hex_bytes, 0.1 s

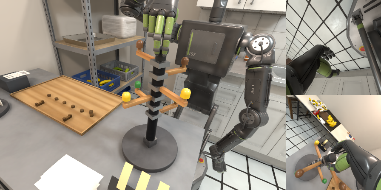R 59 86 396, -2 100 -2, -26 -2 -97, 43, tips 14 17 125, 24 75 126, 6 76 126, -10 40 62, -21 39 55. L 572 866 621, 57 49 65, -2 -79 61, 50, tips 15 -14 125, 21 -79 126, 4 -80 125, -12 -80 122, -28 -82 109. Base. Camera 1327, 4 51 86, 100 -7 0

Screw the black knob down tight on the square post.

7FF8018078088205C78B28008008008008008008008008008017FF80F8047FE80E8008008008008008007B9800800800800800800800800800800800800800800800800800800
